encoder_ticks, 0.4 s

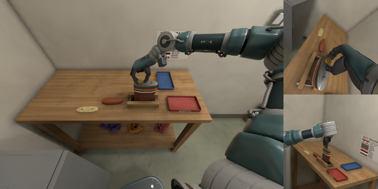R joints 126 55 -129 103 -52 44 145, 541 -145 1001, 3 0 -100, 44 90 1, 28, tips 17 26 124, 24 69 126, 7 69 125, -10 42 58, -22 41 54. Torso joints 645. Base. Head -18 48. Camera 137 -19 1365, 63 -21 -75, -30 -95 1
3480,2669,582,3215,1453,2547,3693,28,17,26,124,24,69,126,7,69,125,-10,42,58,-22,41,54,645,0,0,2048,1848,2594

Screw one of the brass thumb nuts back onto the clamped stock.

3326,2598,745,3023,1603,2856,3208,33,15,23,124,24,72,125,6,71,125,-10,41,64,-21,40,57,645,0,0,2048,1849,2594
